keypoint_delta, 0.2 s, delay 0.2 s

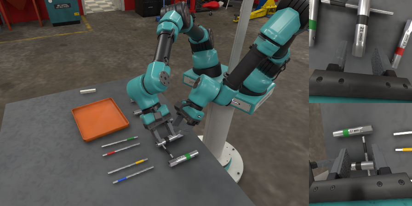R 34 550 544, 43 80 -41, -85 20 -50, 43. L 100 593 630, -48 83 -28, -50 0 87, 50. Camera 642, 0 60 80, 100 1 0

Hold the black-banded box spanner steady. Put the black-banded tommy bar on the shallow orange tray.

R494497508501500502501500501 L502499500499500504503500496
